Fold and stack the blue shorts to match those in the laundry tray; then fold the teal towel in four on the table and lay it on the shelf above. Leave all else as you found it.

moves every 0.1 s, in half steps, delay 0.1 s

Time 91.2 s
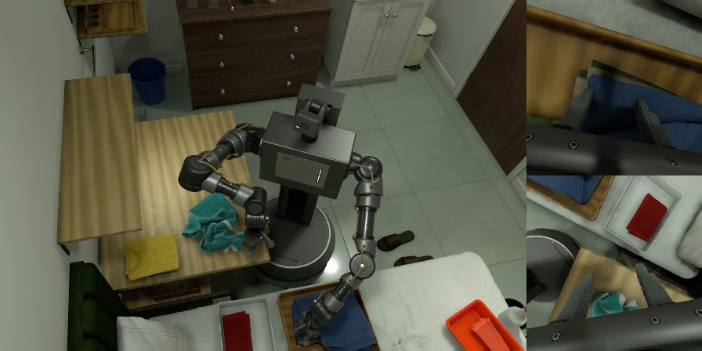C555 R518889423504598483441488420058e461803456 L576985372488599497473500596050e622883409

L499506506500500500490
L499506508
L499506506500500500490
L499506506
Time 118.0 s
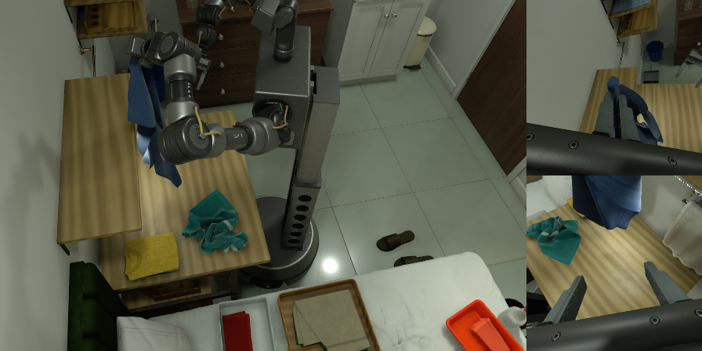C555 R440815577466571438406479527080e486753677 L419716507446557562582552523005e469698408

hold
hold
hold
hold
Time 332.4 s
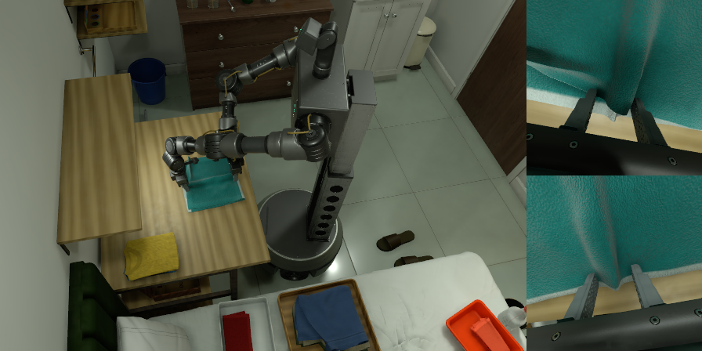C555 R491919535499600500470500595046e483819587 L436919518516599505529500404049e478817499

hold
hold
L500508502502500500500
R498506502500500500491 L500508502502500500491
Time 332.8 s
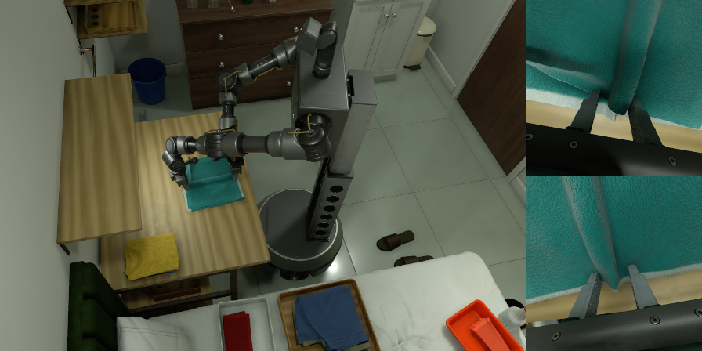C555 R491919535500600500470500595039e483819587 L436919518517598504529499404040e478817500

hold
R500506502
hold
R500506502500500498492 L502508502502500500491
hold
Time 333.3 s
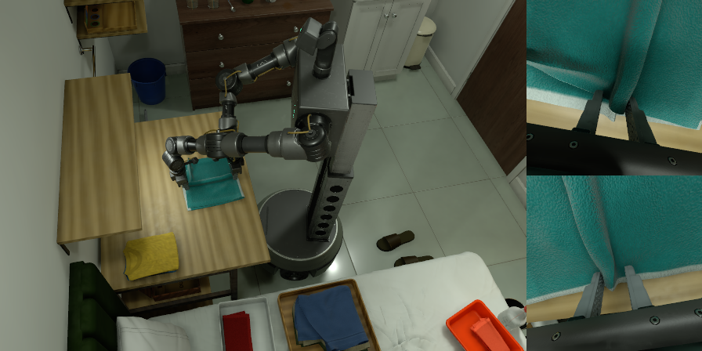C555 R491919535500600500470500595030e483819587 L436919518517598504529499404032e478817500

hold
hold
R500506502500500500491 L500506502502500500491
hold
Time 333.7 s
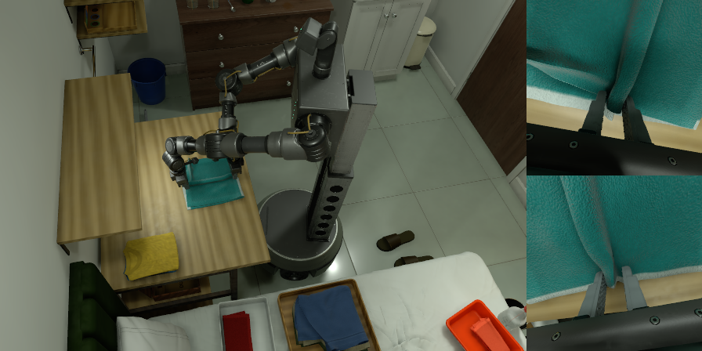C555 R491919535500600500470500595023e483819587 L436919518516599504529500404023e478817500

L502508500
L502508500
R500506500500500500493 L502508500500500500492
hold
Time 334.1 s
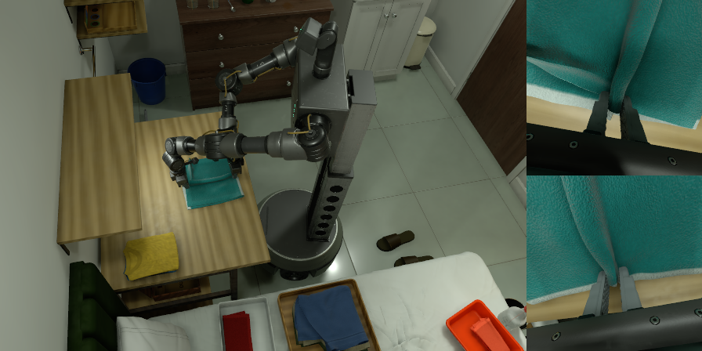C555 R490919535500600500470500595015e483819587 L436919518516599505529500404017e478817499

hold
R500508502
R500506502500500498495 L502506502500502498494
hold
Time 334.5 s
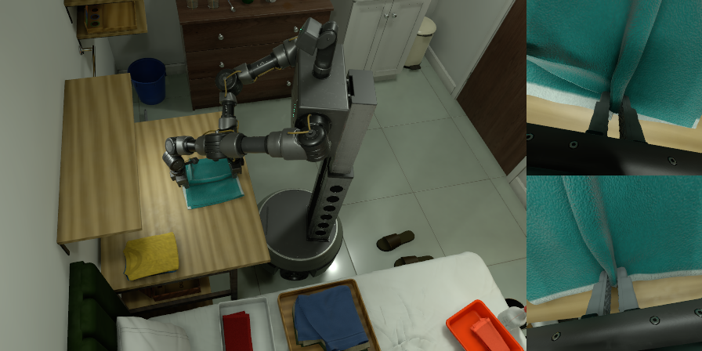C555 R490919535499600499470500595010e483819587 L436919518516599505529500404013e478817499

L502508500
hold
R500508502502500500496 L502508500502498500495
hold
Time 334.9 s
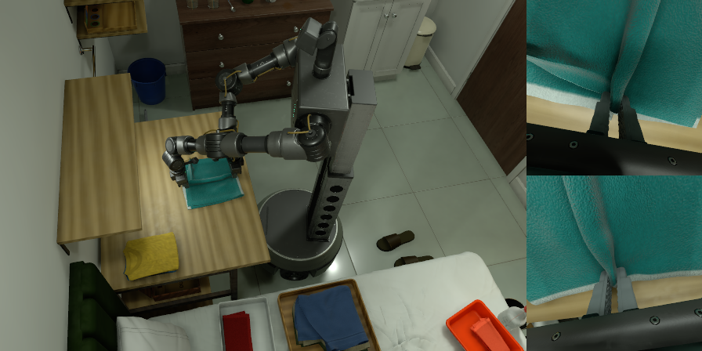C555 R490919535500600499470500596009e483819587 L436919518517599504528500404012e478817500

R500506502
hold
hold
R500494502 L502496500
R502480502 L502480500
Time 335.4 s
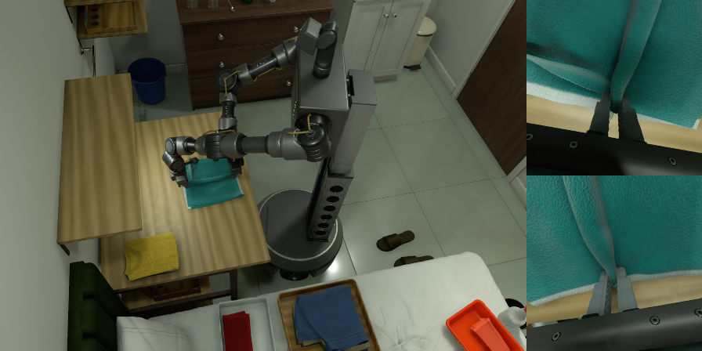C555 R490919535500600500470500596009e483819587 L436919518516599505529500404012e478817499

R502462500 L500462498
R502448500 L500446500
R504442503 L502440500
R504442503500498500500 L504440501
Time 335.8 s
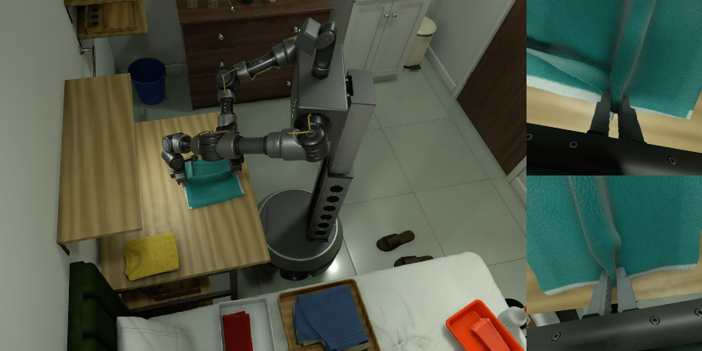C555 R490912535500600500470500596009e481815588 L436912518516599505529500404012e474810492

R502442502500496498500 L502440498500496500500
R501442504500494498500e484446501 L503442496500494500500
R501442506500492500500e482434499 L503442494500492498500
R501444508500490500500e484436501 L506444491500492498500
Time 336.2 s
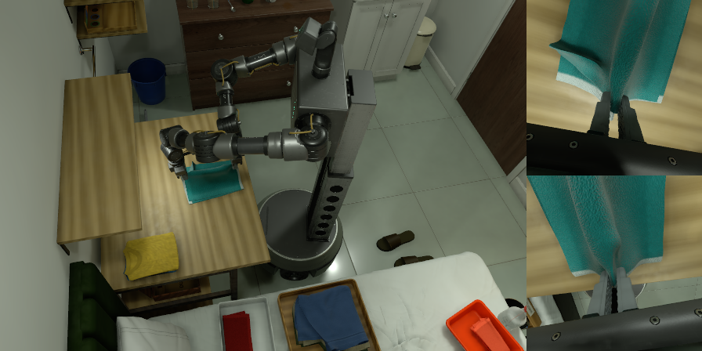C555 R491900536500600500468500595009e478806589 L436900518516599506531501405012e470800484

R500452510500484500500 L508450487500484500500
R496458513500478500500 L513456482500476500500
R491466519498470502500 L517466475498472498500
R486472522498468502500 L518472469500470498500
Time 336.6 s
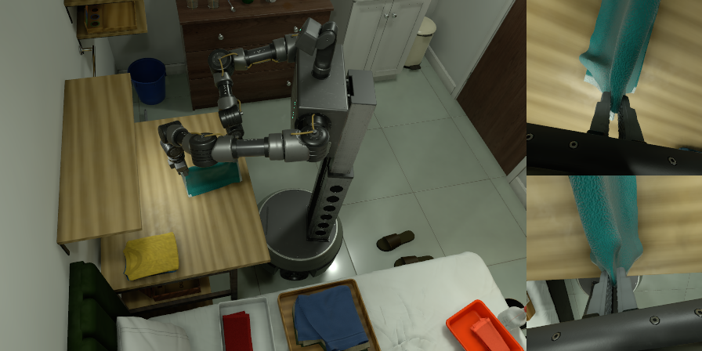C555 R490888538499600500456500590009e475793592 L439888515515599508543500410012e469792471

R491482515500478502500 L514482478500480500500
R497492506500492500500
R502500500
hold
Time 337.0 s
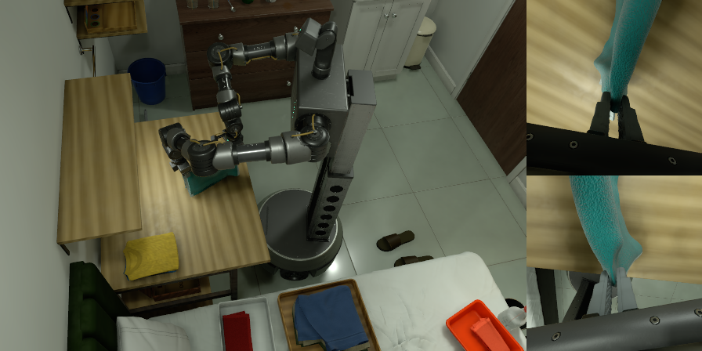C555 R489885541498600499446500584009e474791594 L441885511514599509553500415012e469791465

R500502500500498500500
R500500500
hold
hold
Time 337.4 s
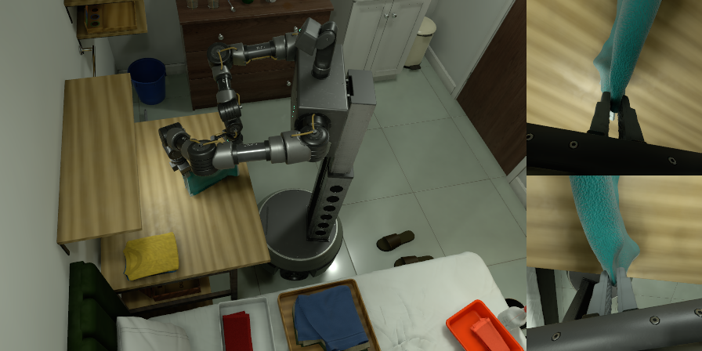C555 R489886541499600499446500584009e474791594 L441885511514599509553500415012e469791465

hold
L502502500
hold
hold
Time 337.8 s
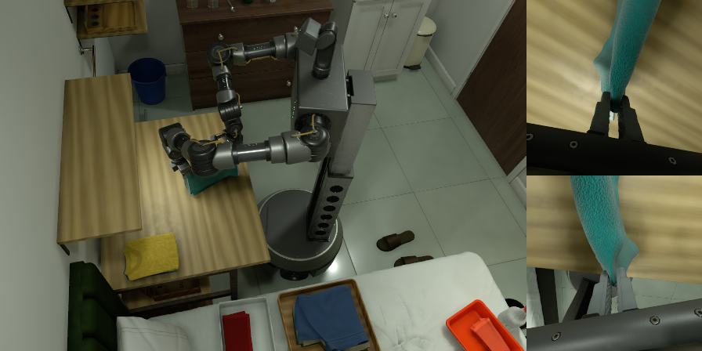C555 R489886541499600499446500584009e474791594 L441886511514599509553500415012e469791465

hold
hold
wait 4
R496488509500486502500 L511488484500484500500
R492480519497472504500 L522476469500470500500
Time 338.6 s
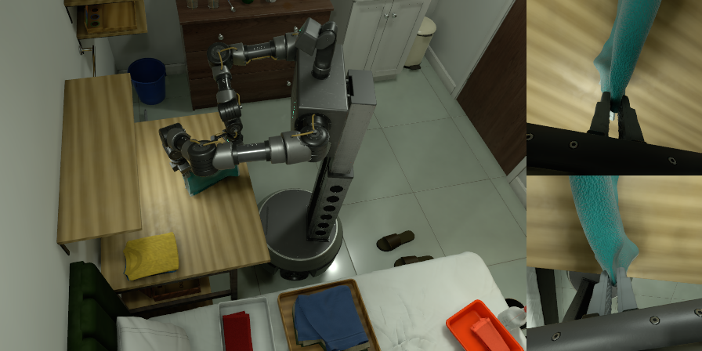C555 R489886541499600499446500584009e474791594 L441886511514599509553500415012e469791465

R488480522497464504500 L527478462502464500500
R487490518499464504500 L529488465502466500500
R483494517501466504500 L528496467502466500500
R479496516501466504500 L528496470502466502500
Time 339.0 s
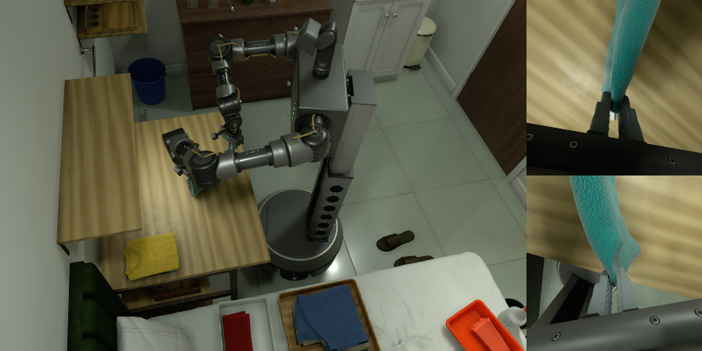C555 R486882545496600497427499568009e473787600 L447882503511599513573501431012e473791448

R475498514501466504500 L531496473502466502500
R474498509499466506500 L533496474501466504500
R474496508499466506500 L535498474504466503500
R472496507501464506500 L535498476504466503500
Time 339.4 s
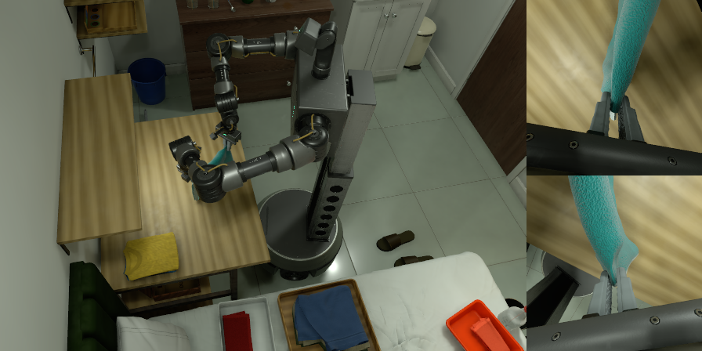C555 R482882547494600496415497552009e473785602 L452881498505599516585503448012e477792438

R471498503501466504500 L535498478502468502500e527502454
R472500499501466504500 L534500480502468502500e523502464
R474500497499466506500 L536500482502466502500
R476500496499464506500 L535500484501466504500
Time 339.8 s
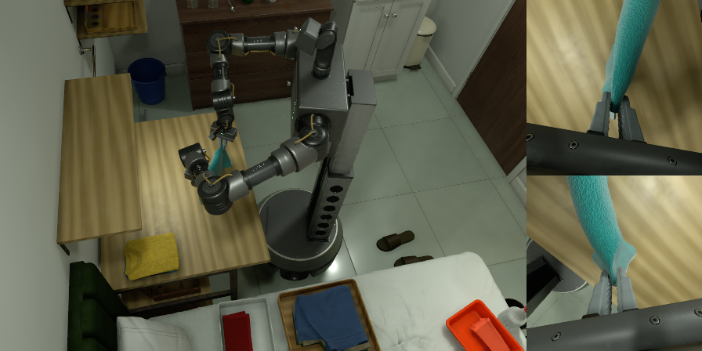C555 R475882548491600495404493527009e473783604 L460881493498598518596507473012e484794427

R474500495499464506500 L535498486501468504500
R473500493499464504500 L535500488499468504500
R471500493497466504500 L536502490499466504500
R469500490497466504500 L536502492499466504500
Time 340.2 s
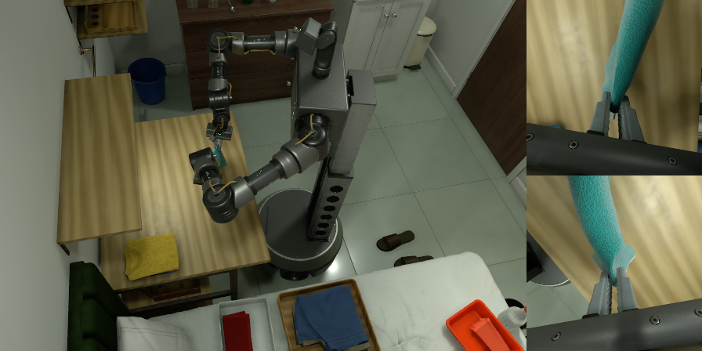C555 R471882547490599492401490506009e473782605 L466881490492598518599510493012e487795422

R468500488499466506500 L538500493499466504500
R470500486499466506500 L538500493500468502500
R476500487499472504500 L531502496500474502500
R483500493499480504500 L521502498500482502500
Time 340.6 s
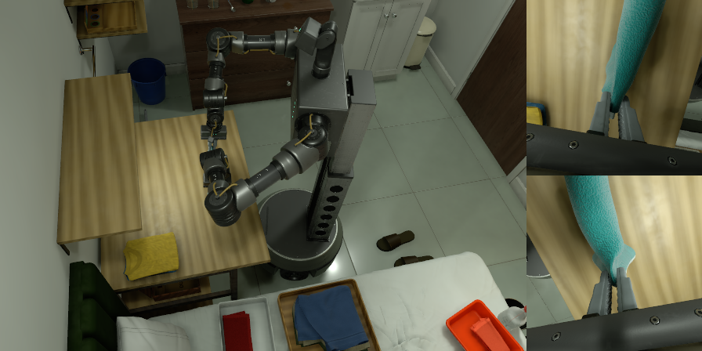C555 R464882545489599489402487483009e473781605 L473881489485598514598513517012e488797421

R491500496 L510500502
L504500501500496500500
R500500500500498500500
hold
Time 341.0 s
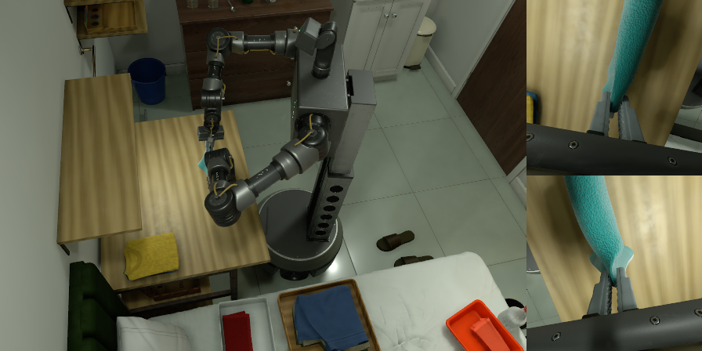C555 R462882544488599487404485475009e473781604 L476882488483598513596514525012e488798421

hold
hold
R500500502 L500498502
R499500504500500500500 L495498505 B499500503
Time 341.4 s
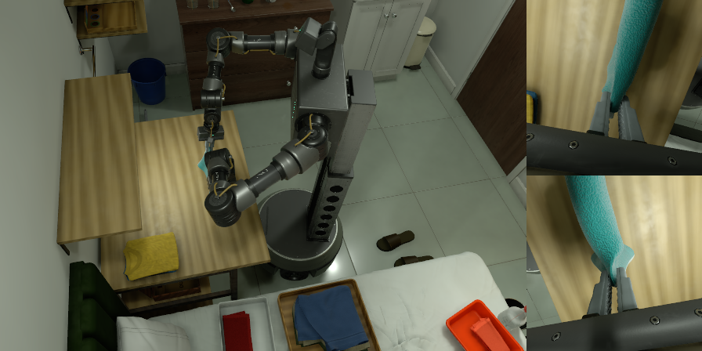C555 R462882544489599487404486474009e473781604 L476882488483598513596514525012e488798421

R495498507 L491500506500502500500 B497500506
R493498507500500500500 L489500506 B495500509
R490498508500502500500 L486498508500502500500 B494500511
R488500512 L482498511500502500500 B493500514
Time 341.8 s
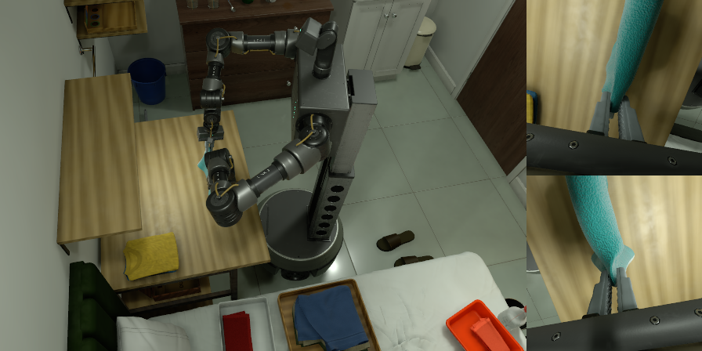C555 R462882543489599487405486474009e473781604 L476882488483598513596513526012e490798421

R482500519500502500500 L477500516500504500500 B492500516
R480500523500504500500 L472500519500506502500e485494518 B491500518
R479498527500506500500 L467498523500506502500 B490500519
R479498529500506500500 L465498526500506500500 B489500521
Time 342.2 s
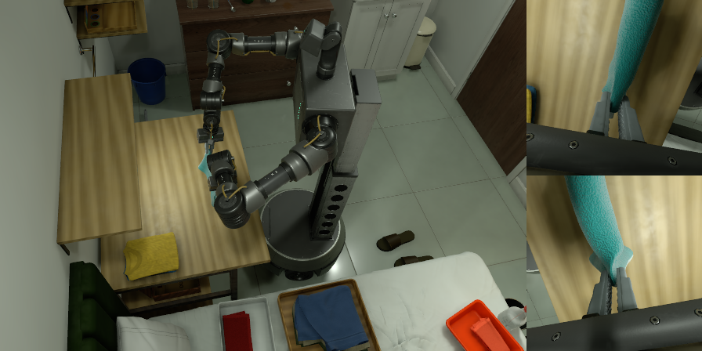C555 R462882540489599487405486472009e473781601 L478882485482598512595514528012e499797419

R476498532500506502500e500494524 L462498528500508500500 B488500523
R476500534500506502500e497492526 L460498529502508500500 B488500524
R475500538500508500500 L458500531502508500500 B488500524
R475500538500508500500 L457500535500510500500 B488500523
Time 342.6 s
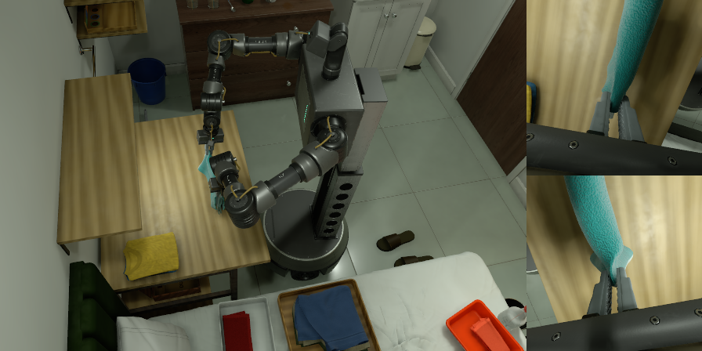C555 R462882539489598487405485471009e474780599 L478882484482598512595514529012e505797419

R476500540500508500500 L457500535500510500500 B488500523
R476498542500508500500 L455498537500510502500 B488500523
R476498540500508500500 L459498533500508502500 B489500522
R479500539502508500500 L463498534500508500500 B490500520
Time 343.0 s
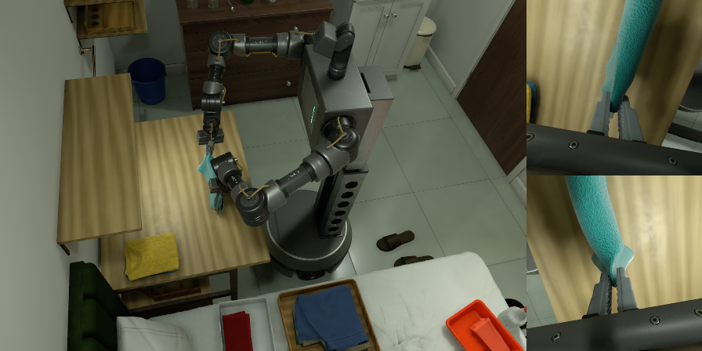C555 R462882538489599486405486471009e475779599 L478882484482598513595514529012e514797422

R479500537502508500500 L464500532500508500500 B490500519
R479500537500508500500 L464500532500508500500 B491500517
R484500534500506500500 L468498529500508500500 B492500515
R486500532500506500500 L473498528500506500500 B493500513
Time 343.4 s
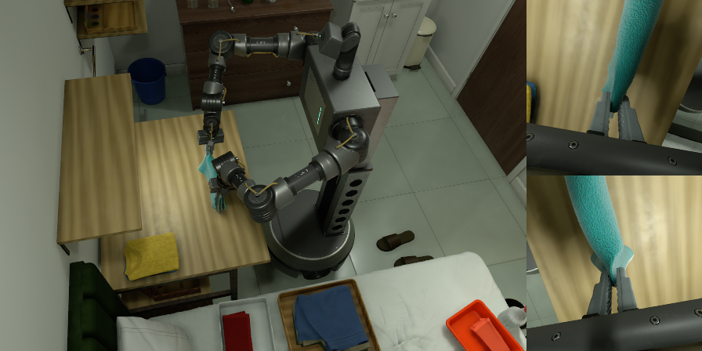C555 R462882539489599487405486472009e475779599 L478882484482598512595514528012e520797426

R489500528500504500500 L477500524500506500500 B495500510
R491498525500504500500 L482500521500506500500 B496500507
R494498519500504500500 L486500520 B498500504
R497500518 L491500515500502500500
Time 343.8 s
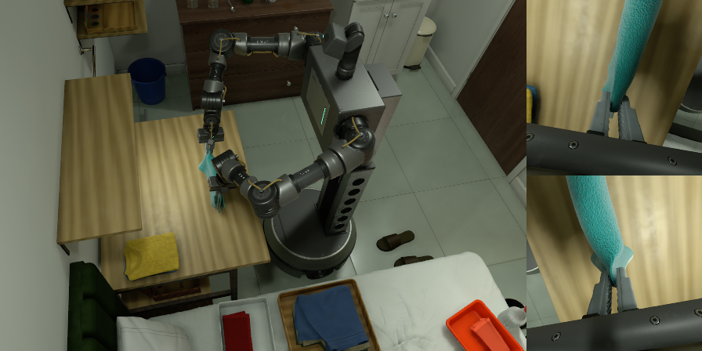C555 R462882541489599487405486473009e476779601 L477882486483598513595513527012e522797430

R499500514500502500500 L494500511500502502500
R500500510 L496500509500502500500
R501500506 L499500506500502500500
L500498502
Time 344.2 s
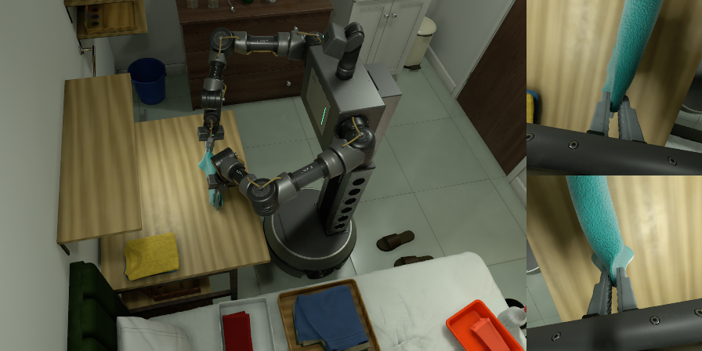C555 R462882544489599487404486474009e476779603 L476882489483598513596514525012e521797432

hold
hold
R500498500 L500500500
hold
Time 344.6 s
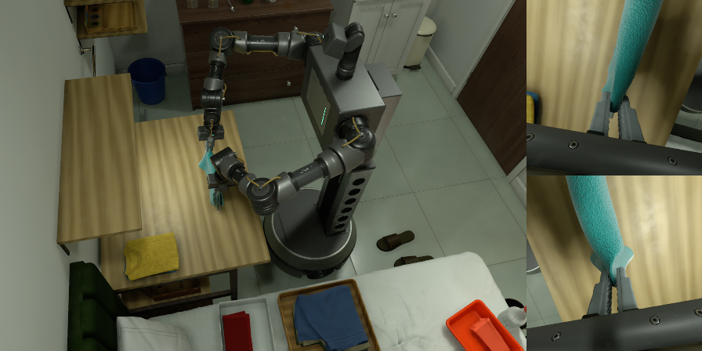C555 R462882544489599487404486474009e476779603 L476882489483598513596514525012e521797432

hold
R500500498
R500500500
hold
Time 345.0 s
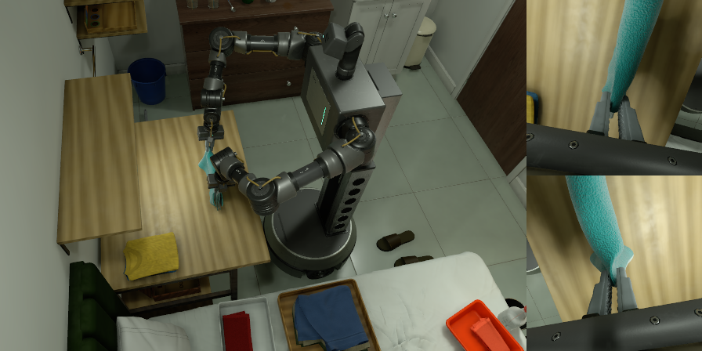C555 R462882544489599487404486474009e476779603 L476882489483598513596514525012e521797432

hold
hold
hold
hold
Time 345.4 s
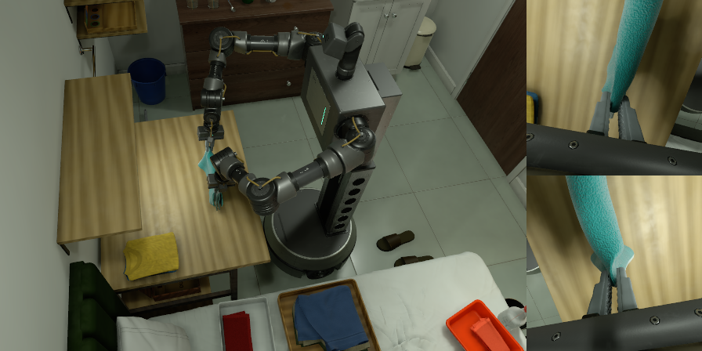C555 R462882544489599487404486474009e476779603 L476882489483598513596514525012e521797432

hold
hold
hold
R504498501499500506500 L502500500499500506500
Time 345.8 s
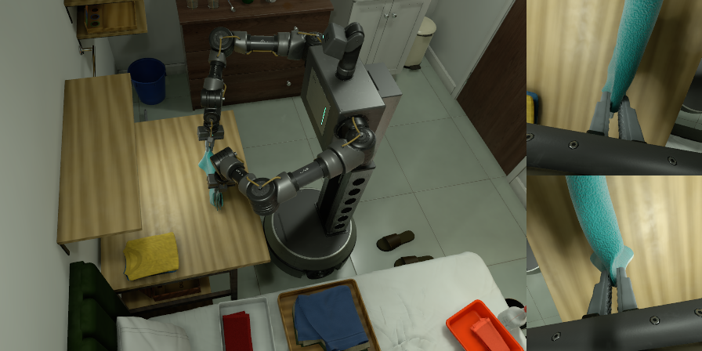C555 R462882544489599487404486474009e476779603 L476882489483598513596514525012e521797432

R506498501497500514500 L506500501496500513500
R511500504494500521500 L512500502494500521500
R515500505493498525500 L518500503493500525500
R519502506493498529500 L522502504493500527500
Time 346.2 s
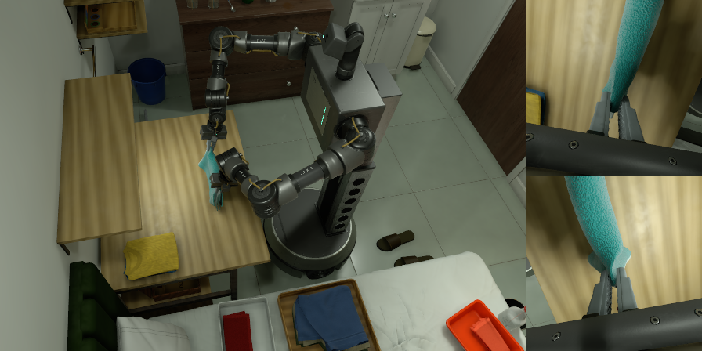C555 R464882545477596484407474475009e476780606 L478882489470595510593527524012e523799429

R521502506491500529500 L523502506493500527500
R525506507491500529500 L525506507493500529500
R529510509491500529500 L529510507491500529500
R533514510491500529500e504546499 L533514508491500527500
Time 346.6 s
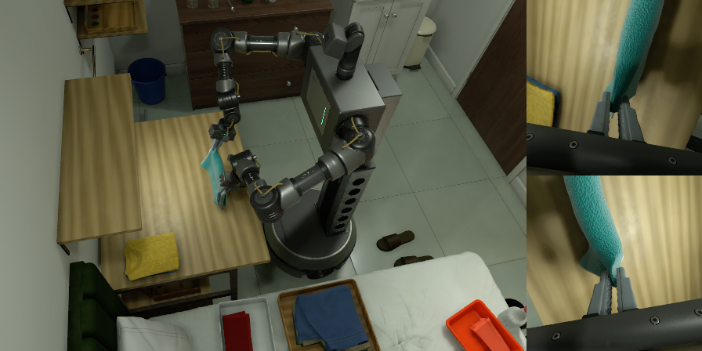C555 R469883546458588479414454477009e476784607 L483883490451587505586547522012e525804428

R535518510491500529500e505564505 L537518511493500527500
R537520511491500525500e508566501 L537522511494500523500
R539524509494498519500e509560496 L539526511495500517500
R537528509495498515500e511554494 L539528511496498513500
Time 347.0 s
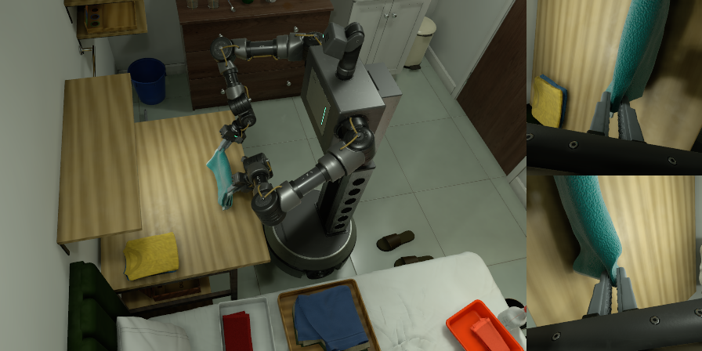C555 R476887548445579474423440479009e477796607 L491887492438578502577561520012e527812430

R537530511495500515500e510554492 L539530509496498513500
R537532511496500513500 L537532511498500512500
R537534509496500509500 L535534510498500510500
R537534509497500508500 L535534508499500508500
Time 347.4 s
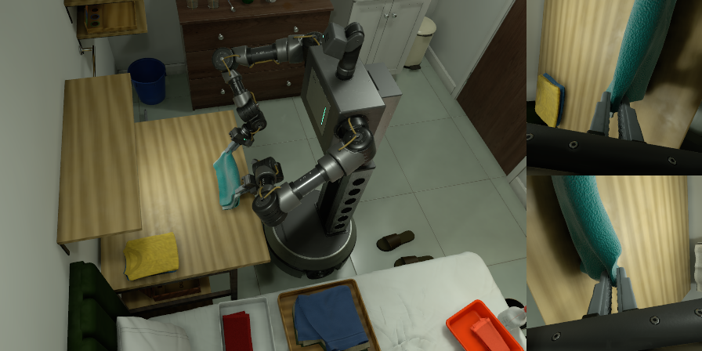C555 R483893550439574472428433481009e479804606 L498893494432573500572567519012e528818433

R533532510497498508500 L533532508497500506500
R521520508 L521520506497500504500
R506508501 L510510502
R500502500
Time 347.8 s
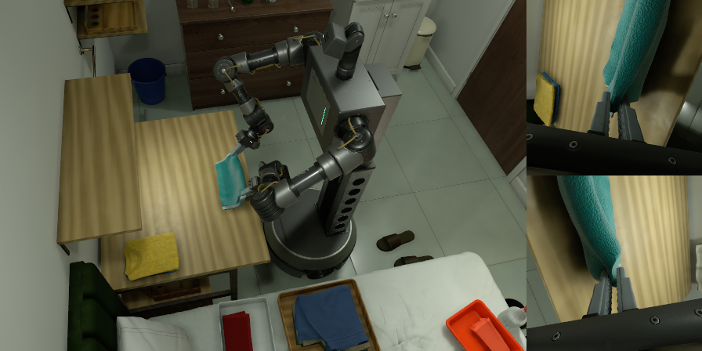C555 R489898551436571470431430481009e480805593 L503899496429571499569570518012e526819438

hold
hold
hold
hold
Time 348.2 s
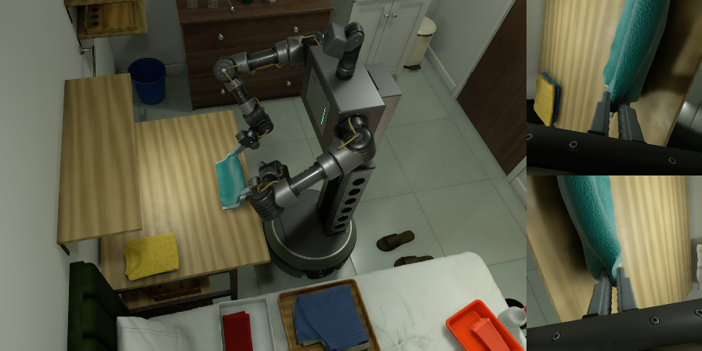C555 R489899551437571470430431481009e480805594 L503899496429571499569570518012e525819438

R500498498 L500500498
L500498498
hold
hold
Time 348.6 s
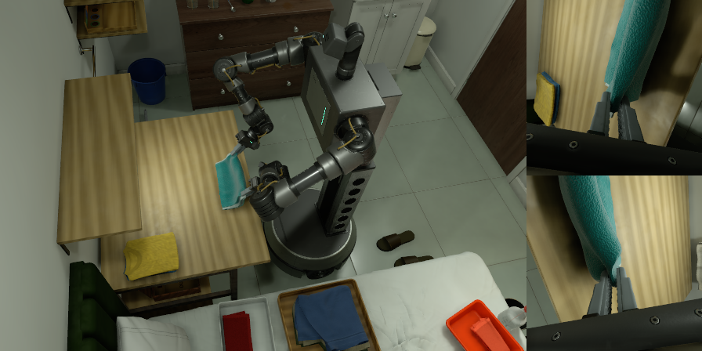C555 R489899551437572470430431481009e480806595 L503898495429571499569570518012e525819438

hold
hold
L500500500
hold
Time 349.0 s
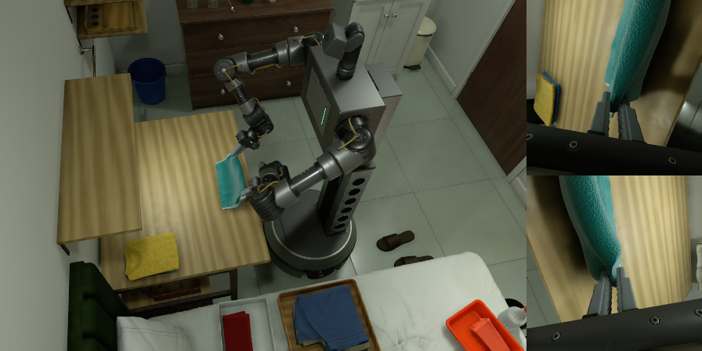C555 R489899551437572470430431481009e480806595 L503899495429571499569570518012e525819438

hold
R502502500500500502500 L502502500
R513514504499500506500 L515516505500500502500
R527528509499500508500 L527530509499502506500
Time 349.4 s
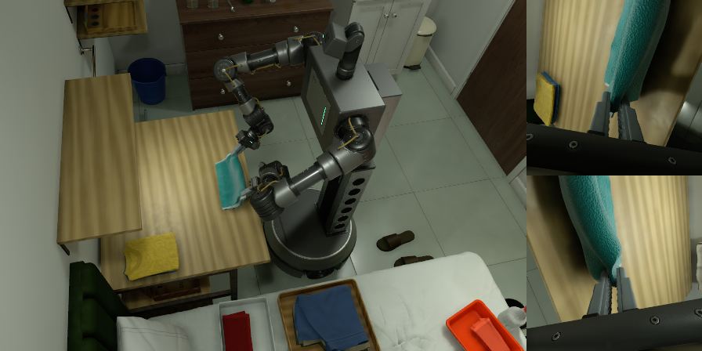C555 R489899551436571470431430481009e480806595 L503899495429571499569570518012e525818438

R535536510497500508500 L535536510499502508500
R535536510497500508500e526558482 L535534510499500506500
R537534511499500508500e526566492 L539536509499498504492
R537534509499500508500e530568503 L537536507499500506500
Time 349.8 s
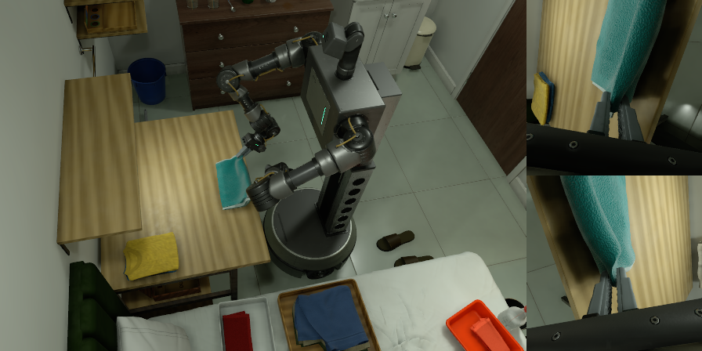C555 R496906553433568469434427483009e483814589 L510906498426567499566573517012e522821448

R539532511497498508500e535564500 L539534509497500506496
R539530511497498508500e535562506 L539530511497500506500
R533522508e529550509 L533522510e524544514
R523514506497500504500e521536510 L523514506499500504496e521534510
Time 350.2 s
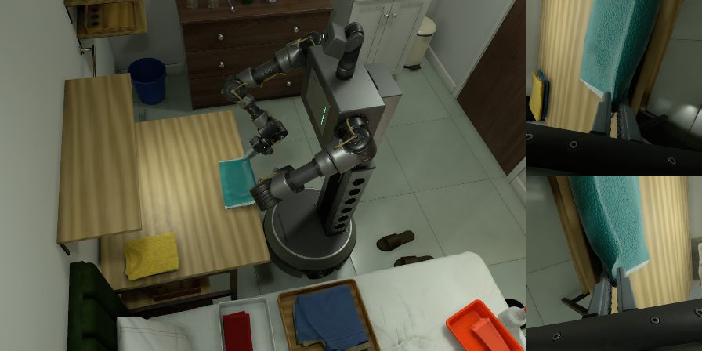C555 R504913555430564468438424483009e491830590 L519913500423564498563576516009e526831455

R511506504 L512506502e512520502
Le504508501
hold
hold
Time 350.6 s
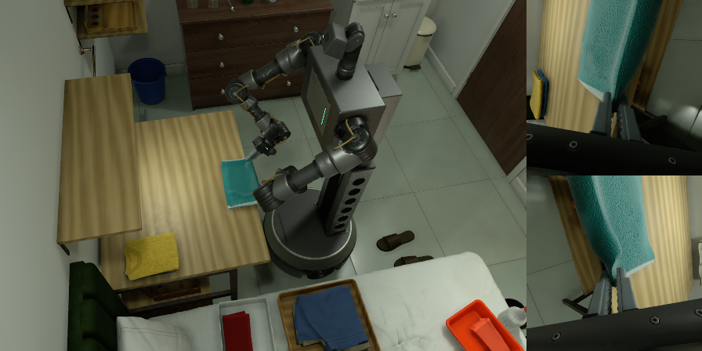C555 R506914555430563467438423484009e492832591 L520914500422563498562577516008e528834455

R500500500500500502500
hold
hold
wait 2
R500500502 L500502502
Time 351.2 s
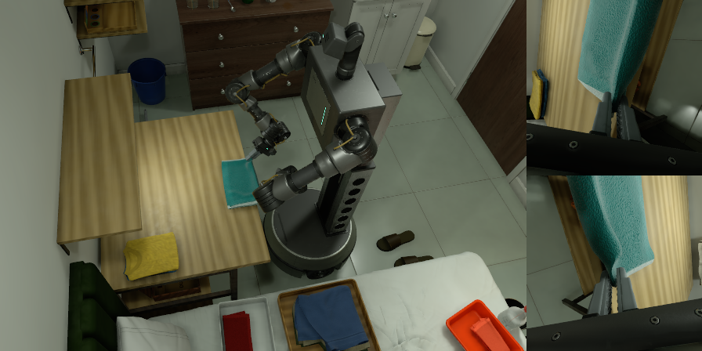C555 R506914555430563467438423484009e493832591 L520914500422563498562577516008e528834455

hold
hold
R498500500
hold
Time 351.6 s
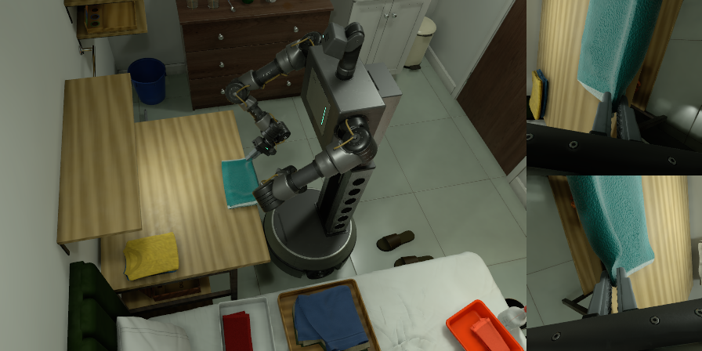C555 R506914556430563467438423484009e493832590 L520914500422563498562577516008e528834456

hold
R500504500500500502510 L500502500500500500510
R498508500500500500516e504508499 L500506500500500500516
R496508499 L498508500
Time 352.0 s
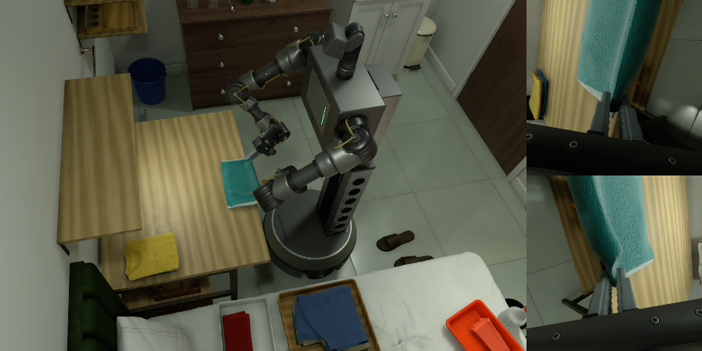C555 R505915556430563467439423484009e493832590 L520914500422563498562577516021e528834456

R494506499500500500532 L494506499500500500516
R492504497e505504495 L491504496
R492504497500500500518e505504497 L491504496500500500518
R492506499e505504495 L492506497
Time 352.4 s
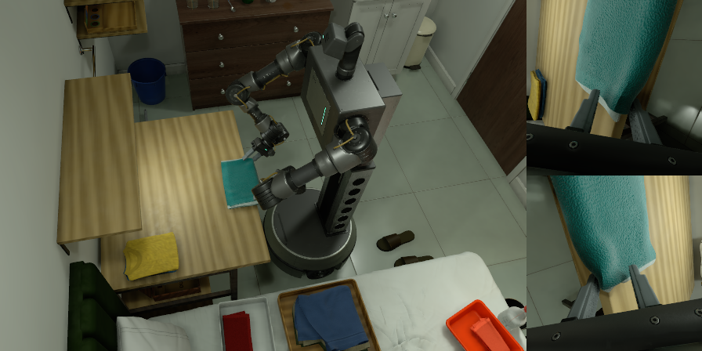C555 R504916555430563467438423484048e493833589 L519916500422563498562577516047e527833458

R492508499500500500515 L494506499500500500515
R492508499 L492506499
R494508499502500502509 L494508499500500500509
R496508499 L496508499
